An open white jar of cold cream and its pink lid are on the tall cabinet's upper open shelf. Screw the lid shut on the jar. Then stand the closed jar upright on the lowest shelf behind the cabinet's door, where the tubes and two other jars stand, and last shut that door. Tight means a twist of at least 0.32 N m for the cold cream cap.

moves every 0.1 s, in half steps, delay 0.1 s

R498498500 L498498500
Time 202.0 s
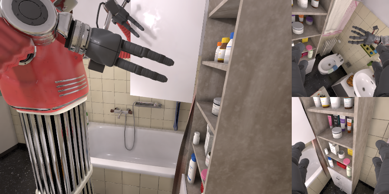C516 R503505344585531543544507410126t518426647i518574647m482574647r482426647e403539282 L480467426545545423433461437126t518574647i518426647m482426647r482574647e484496523

R498500500 L498500500
R498508500e496504496 L498508500e498508504
R498518500e495512494 L498518500e497518506
R498528500e495522492 L498528500e496528504
R500536500e495530494 L500536500e498538504
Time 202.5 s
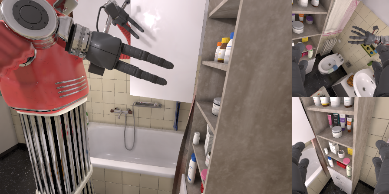C516 R503508344584531543544507410126t518426647i518574647m482574647r482426647e402542281 L480470426545545423433461437126t518574647i518426647m482426647r482574647e484500524

R500546500e492538497 L500546500e497544506
R498550500e490540499 L498550500e495546509
R498546502e494540497 L498546500e497546506
R498540500e498538496 L498542500e498544504
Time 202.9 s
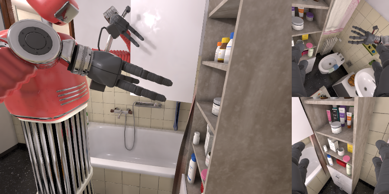C516 R503518344584531544544507410126t518426647i518574647m482574647r482426647e400548280 L480480426545545423433461437126t518574647i518426647m482426647r482574647e483507525

R500540498e498538496 L498540500e500542502
R500542500e498542498 L498542500e500544502
R498538500e500538498 L498536500e500540500
R498538500e498538498 L498538500e500540502
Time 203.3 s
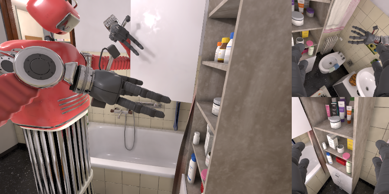C516 R503527344584531543544507410126t518426647i518574647m482574647r482426647e400557280 L480489426545545423433461437126t518574647i518426647m482426647r482574647e483516526

R498538500e498538498 L498540500e500540502
R498536500e500536498 L500536500e500538502
R498538500e500538498 L500538500e502540502
R500540500e500540498 L498540500e502542500
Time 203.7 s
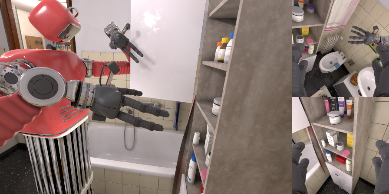C516 R503537344584531543544507410126t518426647i518574647m482574647r482426647e400567279 L480499426545545423433461437126t518574647i518426647m482426647r482574647e483526526

R500542500e498540498 L498542500e502544502
R498540500e500538498 L498538500e502540502
R498540500e500538498 L498540500e502540502
R498542500e500542498 L498544500e502544502
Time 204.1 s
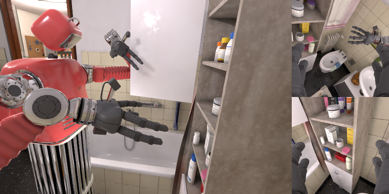C516 R503546344585531543544507410126t518426647i518574647m482574647r482426647e399575278 L480508426546544423433461437126t518574647i518426647m482426647r482574647e484535526

R500540500e500540498 L500542500e502542502
R500538500e500538498 L500538502e502540500
R498538500e500538498 L498538502e504540500
R498538500e500538496 L498538500e504538500
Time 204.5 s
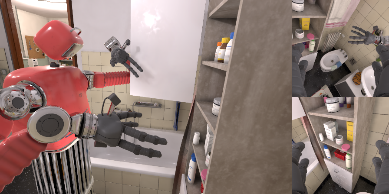C516 R504555344585531543543507410126t518426647i518574647m482574647r482426647e399583278 L481517426546545423433461437126t518574647i518426647m482426647r482574647e484544526

R498534500e504536496 L498534500e506534497
R498526500e506532495 L498526500e506530497
R498514502e504518496 L498514500e504518498
hold
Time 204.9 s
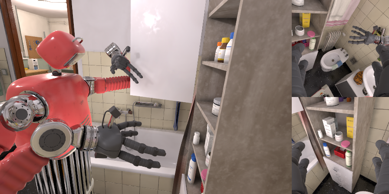C516 R503562344584531543543507410126t518426647i518574647m482574647r482426647e400590277 L480524426546545423433461437126t518574647i518426647m482426647r482574647e485550526

R498500500 L496500500
hold
hold
hold
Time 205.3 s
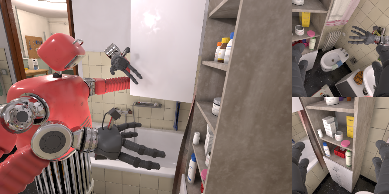C516 R503562344585531543544507410126t518426647i518574647m482574647r482426647e400589277 L480524426546545423433461437126t518574647i518426647m482426647r482574647e485550526

R512508517t500501500i500499500m500499500r500501500 L489504509498508502500t500499500i500502500m500502500r500498500
R527520533498498502500t500505500i500495500m500495500r500505500 L476508522496518504500t500495500i500505500m500505500r500495500
R545530550496498502500t500508500i500492500m500492500r500508500 L467514535497528506500t500492500i500508500m500508500r500492500
R556536561494496503500t500510500i500490500m500490500r500510500 L460518542497534508500t500490500i500510500m500510500r500490500
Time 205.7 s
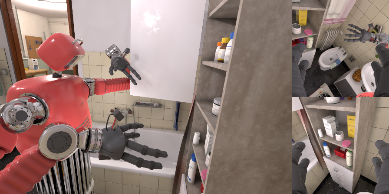C516 R507565349584532544544507411125t518429647i518570647m482570647r482430647e408592279 L477526429538544419428458444125t518571647i518430647m482430647r482570647e481557531

R559540567494496505500t500510500i500490500m500490500r500510500 L454518547495536511500t500490500i500510500m500510500r500490500
R559540569494496505500t500508500i500490500m500490500r500510500 L451516553495538511500t500492500i500510500m500510500r500489500
R559540569496496502500t500506500i500489500m500489500r500511500 L450514559495538511500t500494500i500511500m500511500r500489500
R561542566496496502500t500505500i500489500m500489500r500511500 L450512561495538511500t500495500i500511500m500511500r500489500e474578503
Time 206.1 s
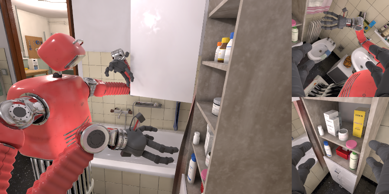C516 R519573361582536545546505411103t518441647i518559647m482559647r482441647e423599287 L468529438515543411420452463103t518560647i518441647m482441647r482559647e475569537

R561542564494496505500t500506500i500490500m500490500r500510500 L450512565495538513500t500494500i500511500m500511500r500489500e481572490
R562540562494498505500t500507500i500496500m500496500r500504500 L451512571495538513500t500493500i500511500m500511500r500489500e484570483
R569540551494498503500t500508500i500497500m500497500r500503500 L455514575493536511500t500492500i500504500m500504500r500496500
R576540537496496502500t500501500i500493500m500493500r500507500 L459522570489534509500t500492500i500505500m500505500r500496500
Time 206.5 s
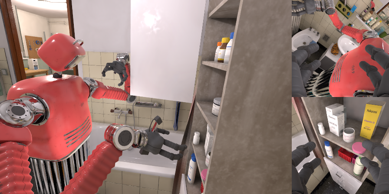C516 R534584377579540546549503413083t518449647i518548647m482548647r482452647e440605303 L456533454485539409418444490080t518551647i518455647m482455647r482544647e469588535

R584538518496496504500t500513499i500473496m500473496r500527496 L472534559483530510500t500492500
R589536507496496504500t500499500i500500499m500500499r500500499 L485546552477524512500i500515498m500515498r500484498
R593536503494496505500t500501500i500507500m500507500r500493500 L495556551473520513500t500503500i500501500m500501500r500499500
R587532502 L499560548471518511500t500501500
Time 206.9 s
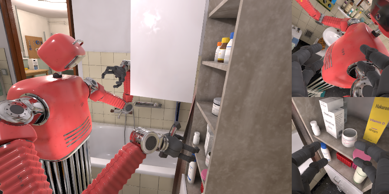C516 R553593381576544547552501414065t518455647i518536646m482536646r482464646e450603311 L450540466465523409423438514063t518543647i518464646m482464646r482536646e460610524

R572526499496498502500e534490537 L503560550469518511500t500497499i500498500m500498500r500502500
R556522499e527492531 L505562552469518511500t500496500i500497500m500497500r500503500
R532508499 L511564553469518511500e421562455
L517564549471518509500e414544486
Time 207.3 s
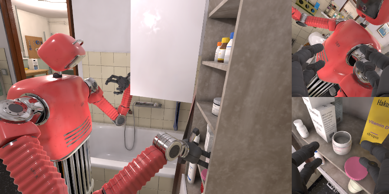C516 R567599381575547547553500415077t518454647i518546647m482546647r482454647e456601317 L451553477453499412431438538066t518541647i518460646m482460646r482540646e445628510

L522564544473516507500e422528502
L528566543471516507500e433518509
L532566541473516507500e440504526
L532562541475514507500e433476577
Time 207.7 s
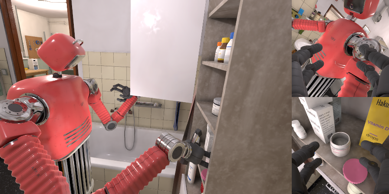C516 R568599381575547547553500415077t518454647i518546647m482546647r482454647e456601317 L456565486444479420440444557067t518541647i518459647m482459647r482541647e433632511

L529556533477514506500e437448613
R496498500 L530552523477512510500e456428621
L536542496477510514500e487438588
L540528462478508522500e510482523
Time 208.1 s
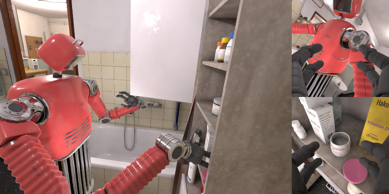C516 R568599381575547547553500415077t518454647i518546647m482546647r482454647e456601317 L463577494438461432450452572067t518541647i518459647m482459647r482541647e421623530

L533514451484506522500e516516478
L515504468491502511500e508516477
L501498492
L498498500
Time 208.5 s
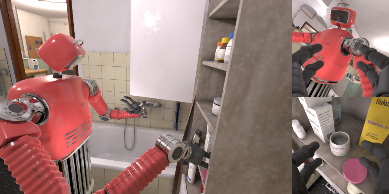C516 R568599380575547547553500415077t518454647i518546647m482546647r482454647e456601317 L469581486441445440460456580067t518541647i518459647m482459647r482541647e423622531

hold
hold
hold
R498494500 L496496500
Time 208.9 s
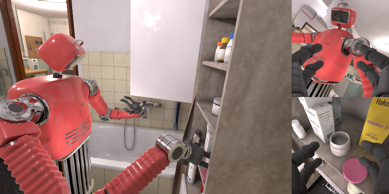C516 R568599381575547547553500415077t518454647i518546647m482546647r482454647e456601317 L470581486442445440459456580067t518541647i518459647m482459647r482541647e423622531

L496494500
hold
hold
hold
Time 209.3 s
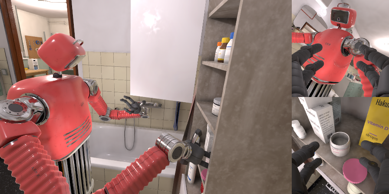C516 R568599381575547547553500415077t518454647i518546647m482546647r482454647e456601317 L469581487442445440459456580067t518541647i518459647m482459647r482541647e423622531

R509504507 L519504464491502515500
R522510516 L539508430485506528500
R535520525 L552508415481508532500
R541524530 L556502418481508530500
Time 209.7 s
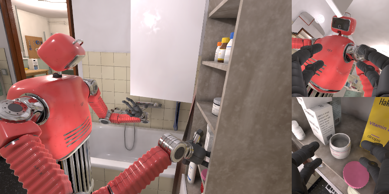C516 R572601383575547547553500415077t518454647i518546647m482546647r482454647e459600320 L476582475449432448469458585067t518541647i518459647m482459647r482541647e426628522

R541526532 L558492420479510530500e535530428
R541524528 L561482424479512530500
R537522525 L565478423479514530500
R530518521t500502500i500498500m500498500r500502500 L567476425479514528500
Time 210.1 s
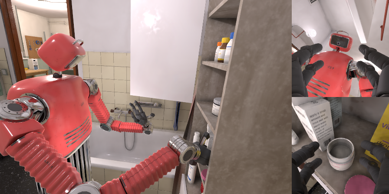C516 R581607390575547547553500415077t518454647i518546647m482546647r482454647e464599329 L490579459462415464486467593067t518541647i518459647m482459647r482541647e434634505

R519512514t500505500i500495500m500495500r500505500 L567478427481514528500
R511508511t500508500i500491500m500491500r500509500 L569482429481514528500
Rt500510500i500489500m500489500r500511500 L573488428479514528500
R502498502t500504500i500494500m500494500r500506500 L575490426479514528500e540492414
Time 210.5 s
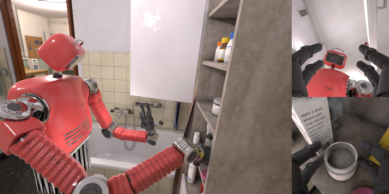C516 R584610392575547547553500415061t518461647i518539647m482539647r482461647e466598333 L506576444477404482502481598067t518541647i518459647m482459647r482541647e443635485

Rt500514497i500478496m500478496r500522496 L575494428481514528500e540486416
Rt500526491i500462486m500459486r500541486 L576498430481514528500e538482414
Rt500534487i500454478m500448477r500552477 L564500439482512524500e531480425
Rt500493502i500511502m500498500r500504500 L550498453488516519500
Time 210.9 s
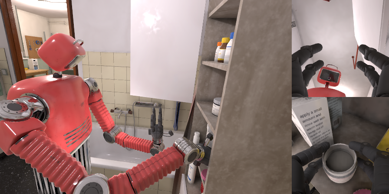C516 R585609392575547547553500415019t519479642i518514641m482534646r482465646e466597333 L520575431493400496514495599067t518541647i518459647m482459647r482541647e450633472

Rt500478507i500529510m500501501 L528498475495550513500
R496496500t500477507i500531511r500501501 L507498493498588504500
R496488498i500517504m500499501 L498498502500606500500
R489476495t500499500i500504500 L498498502500610500500
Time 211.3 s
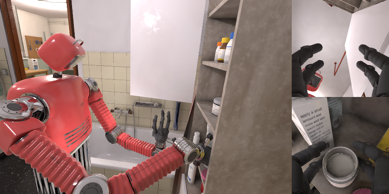C516 R584609392575547547553500415050t519466647i518532647m482535647r482465647e466597333 L526576426500400500556500583067t518541647i518459647m482459647r482541647e455629467

R474460484t500501500m500498500r500503500 L498498502502610500500e524488542
R457452474500502500500i500499500m500498500 L496496500500612500500
R440448464500504500500t500501500i500499500m500498500 L496496500500612500500
R426446465500504500500m500499500r500501500 L498496500500612500500
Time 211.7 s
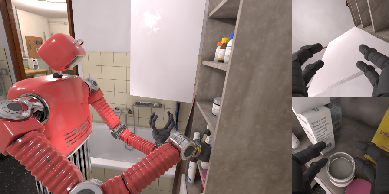C516 R576600387576547545551500414051t519466647i518534647m482533647r482468647e462598324 L526576426501400500600501505067t518541647i518459647m482459647r482541647e461627476

R428442485500504500500r500499500e474510462 L498496500500610498500e527480529
R435434510500504500500 L498496500500612498500
R445430538500504500500 L498498502500612500500
R453424557500504500500 L498498500500612500500
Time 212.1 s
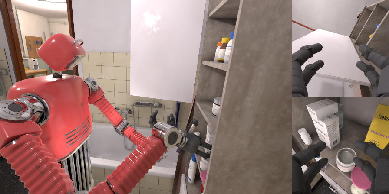C516 R563587388577547543548500412051t519467647i518533647m482533647r482467647e459599319 L526576426500400500572500431067t518541647i518459647m482459647r482541647e466623481

R456424567500504500500 L498496500500610500500
R455424569500504500500 L498496502500610500500e526476520
R453422569500504500500 L498496500500614500500
R454424567500506500500e537468553 L498496500500610498500
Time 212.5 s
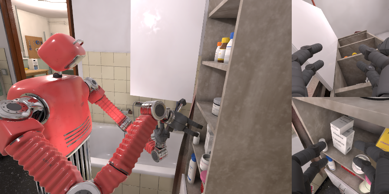C516 R554572402579547540546500411051t519467647i518533647m482533647r482467647e466593327 L526576426501400500500500400067t518541647i518459647m482459647r482541647e471618485

R454424567e538464557 L498496500500612498500
R452430567500504500500e536462557 L498498500500612500500
R446446562500506500500e527468552 L498498500500612500500
R439466554500506500500e518478542 L498496500500610500500
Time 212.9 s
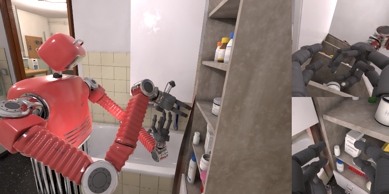C516 R544558416580547537542500409051t519467647i518533647m482533647r482467647e474586338 L526576426500400500426500433067t518541647i518459647m482459647r482541647e475613487

R430484547500506500500e514474521 L498496500500610500500
R426500543500506500500e514464503 L498498500500604500500
R435506535e512464495 L498496500500566500500
R450506525500502502500e510466495 L498496498500526500500
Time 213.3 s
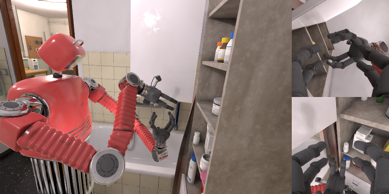C516 R530557425582546534538500407051t519467647i518533647m482533647r482467647e477580340 L526576426500400500400500494067t518541647i518459647m482459647r482541647e478610489

R471502515500502502500
hold
R496498502
L498498500
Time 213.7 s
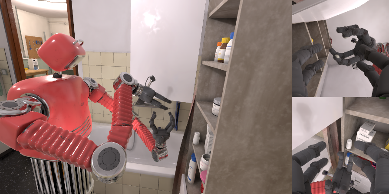C516 R527558427582547533537500407051t519467647i518533647m482533647r482467647e477577340 L526576426500400500400500496067t518541647i518459647m482459647r482541647e478610488

R500496498t500499500i500501500m500502500r500498500
R512498479498502500500t500495500i500505500m500505500r500495500e499478470
R528498457498506502500t500492500i500508500m500509500r500491500e495472452
R544498433500510504500t500490500i500511500m500511500r500489500e491482447
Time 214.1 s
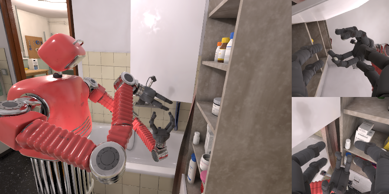C516 R528558424582547531536500407056t519464647i518536647m482535647r482464647e477575338 L526576426500400500400500496067t518541647i518459647m482459647r482541647e478610488

R553504422500512504500t500491500i500509500m500510500r500491500e485500449
R553520422498512504500i500506500
R547540429498512504500
R542564436498512504500
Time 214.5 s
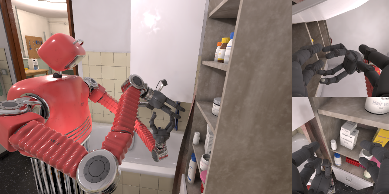C516 R539561408583550524528501404075t519454647i518545647m482546647r482455647e474574327 L526576426500400500400500496067t518541647i518459647m482459647r482541647e478610488

R537576444498510502500
R535586446498510502500
R535586446500510502500
R535584446500510502500
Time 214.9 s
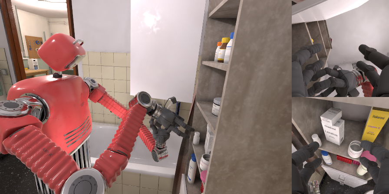C516 R549581394583553517520500402076t519453647i518546647m482547647r482454647e466584317 L526576426500400500400500496067t518541647i518459647m482459647r482541647e478610488

R533582449498510502500
R526568457498508502500
R519550468
R510526483500502500500
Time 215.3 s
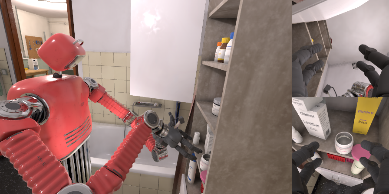C516 R555596384583554512514500401076t519453647i518546647m482547647r482454647e461590313 L526576426500400500400500496067t518541647i518459647m482459647r482541647e478610488

hold
R498496502
hold
R498496500
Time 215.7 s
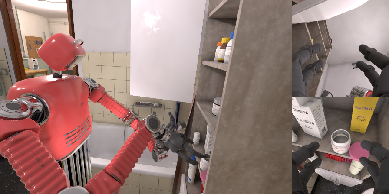C516 R555597383583554512514500401076t519453647i518546647m482547647r482454647e461591313 L526576426500400500400500496067t518541647i518459647m482459647r482541647e478610488

hold
R506500501
R519508504
R533516505
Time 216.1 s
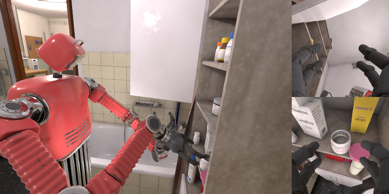C516 R557598384583554512514500401076t519453647i518546647m482547647r482454647e461591314 L526576426500400500400500496067t518541647i518459647m482459647r482541647e478610488

R547522507
R553524507
R553526509
R547524507
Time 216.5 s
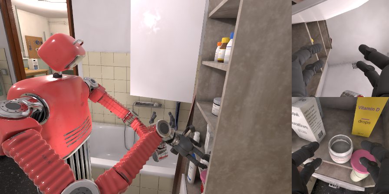C516 R568604385583554512514500401076t519453647i518546647m482547647r482454647e465591320 L526576426500400500400500496067t518541647i518459647m482459647r482541647e478610488

R539520506
R531514505
R522510504
R512506501
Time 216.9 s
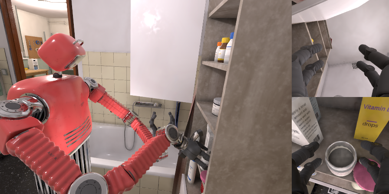C516 R575608386583554512514500401076t519453647i518546647m482547647r482454647e467591324 L526576426500400500400500496067t518541647i518459647m482459647r482541647e478610488

R504500500
hold
hold
Rt500504500i500497500m500498500r500503500
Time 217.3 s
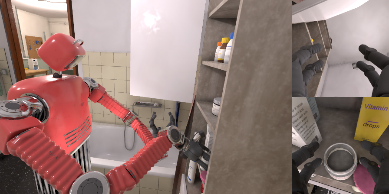C516 R577609386583554512514500401076t519453647i518546647m482547647r482454647e467591325 L526576426500400500400500496067t518541647i518459647m482459647r482541647e478610488

Rt500507500i500494500m500494500r500506500
Rt500510500i500490500m500491500r500510500
Rt500505500i500495500m500490500r500505500
Rt500505500i500495500m500496500r500505500
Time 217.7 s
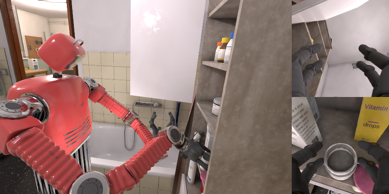C516 R577609386583554512514500401062t519461647i518539647m482540647r482461647e467591325 L526576426500400500400500496067t518541647i518459647m482459647r482541647e478610488

Rt500501500i500499500r500501500
Rt500509499i500486498m500488498r500514498
Rt500519495i500472492m500472492r500528492
Rt500525492i500464487m500463487r500537487
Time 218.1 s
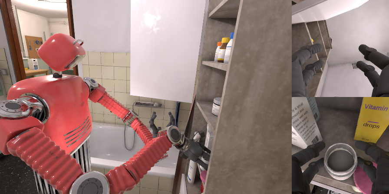C516 R577609386583554512514500401038t519472645i518526645m482535647r482465646e467591325 L526576426500400500400500496067t518541647i518459647m482459647r482541647e478610488

Rt500494501i500509502m500499500r500501500
Rt500484505i500520505r500500501
Rt500482505i500524505
Rr500502500
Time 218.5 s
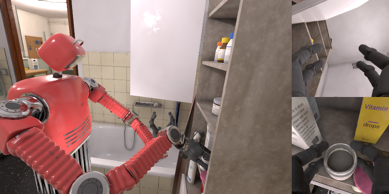C516 R577609386583554512514500401052t519466647i518534647m482536647r482463647e467591325 L526576426500400500400500496067t518541647i518459647m482459647r482541647e478610488

Rt500499500i500502500m500498500
Ri500497500r500504500
Rm500497500r500504500
Ri500497499r500504499
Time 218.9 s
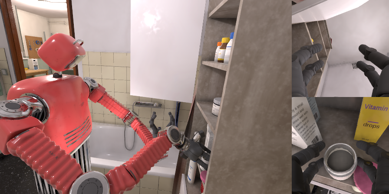C516 R577609386583554512514500401056t519465647i518537647m482536647r482464647e467591325 L526576426500400500400500496067t518541647i518459647m482459647r482541647e478610488

Rr500504499
Rm500496500
Rm500495499r500504499
R498494500
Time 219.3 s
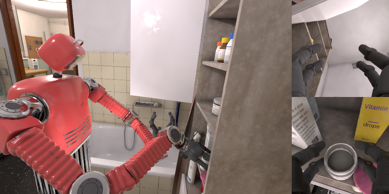C516 R577609386583554512514500401053t519465647i518534646m482537647r482464647e467591325 L526576426500400500400500496067t518541647i518459647m482459647r482541647e478610488

R498490500
R498484500m500495499r500505499
R498478500m500494499
R498478500
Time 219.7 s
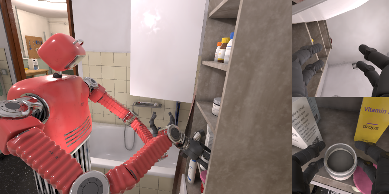C516 R577606386583554512514500401053t519465647i518534646m482536647r482464646e468590325 L526576426500400500400500496067t518541647i518459647m482459647r482541647e478610488

R498482500r500506499
R498486500
Rm500494499
Rm500493499
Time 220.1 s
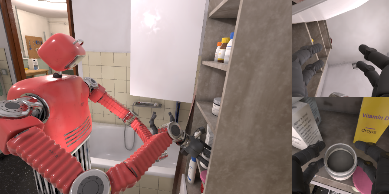C516 R577604386583554512514500401053t519465647i518534646m482536647r482464646e468589325 L526576426500400500400500496067t518541647i518459647m482459647r482541647e478610488

Rr500507500
hold
hold
hold
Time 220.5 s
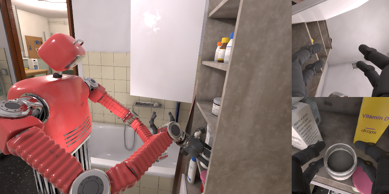C516 R577604386583554512514500401053t519465647i518534646m482536647r482464647e468589325 L526576426500400500400500496067t518541647i518459647m482459647r482541647e478610488

R496496500m500492500
Rr500508499
Rm500492499
hold
